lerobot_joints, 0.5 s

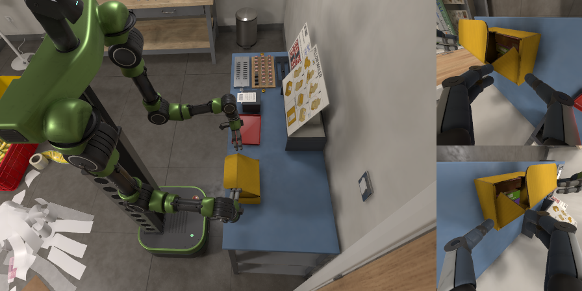R joints 7 -3 101 10 -86 -92, 489 -147 954, 20 74 -64, -9 66 74, 52, tips 0 -35 145, 12 34 147, -12 34 146. L joints 6 -3 99 9 -85 -93, 492 143 949, 18 -74 -65, 11 67 -73, 52, tips 0 35 146, 12 -34 147, -12 -34 146. Torso joints 779. Base. Camera 525 -636 2155, -10 54 -83, 99 5 -9
{"right_j1.pos": 7.2, "right_j2.pos": -3.5, "right_j3.pos": 100.6, "right_j4.pos": 9.7, "right_j5.pos": -85.9, "right_j6.pos": -92.5, "right_grip.pos": 41, "right_thumb_x.pos": 0.0, "right_thumb_y.pos": -34.6, "right_thumb_z.pos": 145.4, "right_index_x.pos": 11.5, "right_index_y.pos": 33.8, "right_index_z.pos": 146.5, "right_middle_x.pos": -11.5, "right_middle_y.pos": 34.4, "right_middle_z.pos": 146.2, "left_j1.pos": 6.2, "left_j2.pos": -2.6, "left_j3.pos": 99.3, "left_j4.pos": 8.8, "left_j5.pos": -85.5, "left_j6.pos": -93.5, "left_grip.pos": 41, "left_thumb_x.pos": 0.0, "left_thumb_y.pos": 35.4, "left_thumb_z.pos": 145.7, "left_index_x.pos": 11.5, "left_index_y.pos": -34.1, "left_index_z.pos": 146.5, "left_middle_x.pos": -11.5, "left_middle_y.pos": -33.9, "left_middle_z.pos": 146.4, "t1.pos": 779.1, "forward.pos": 0.0, "left.pos": 0.0, "turn_left.pos": 0.0}

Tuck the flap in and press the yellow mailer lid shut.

{"right_j1.pos": 12.6, "right_j2.pos": -5.5, "right_j3.pos": 101.7, "right_j4.pos": 20.9, "right_j5.pos": -101.0, "right_j6.pos": -63.7, "right_grip.pos": 31, "right_thumb_x.pos": 0.0, "right_thumb_y.pos": -29.7, "right_thumb_z.pos": 145.4, "right_index_x.pos": 11.5, "right_index_y.pos": 28.0, "right_index_z.pos": 146.6, "right_middle_x.pos": -11.5, "right_middle_y.pos": 28.9, "right_middle_z.pos": 146.3, "left_j1.pos": 1.3, "left_j2.pos": 8.1, "left_j3.pos": 78.3, "left_j4.pos": 0.2, "left_j5.pos": -86.5, "left_j6.pos": -91.9, "left_grip.pos": 41, "left_thumb_x.pos": 0.0, "left_thumb_y.pos": 35.8, "left_thumb_z.pos": 145.8, "left_index_x.pos": 11.5, "left_index_y.pos": -33.7, "left_index_z.pos": 146.6, "left_middle_x.pos": -11.5, "left_middle_y.pos": -34.0, "left_middle_z.pos": 146.4, "t1.pos": 779.1, "forward.pos": 0.1, "left.pos": 0.1, "turn_left.pos": 0.0}
